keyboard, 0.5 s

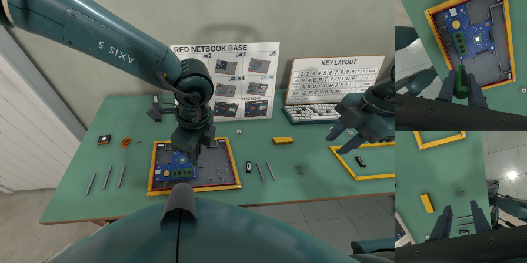R 366 323 249, 0 100 0, 9 0 -100, 34. L -8 344 229, 0 100 0, 45 0 89, 22. Base. Head -5 48. Camera 1298, 0 74 67, 100 0 0

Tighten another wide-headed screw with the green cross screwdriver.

L> a1 f2 s1 e56 x22
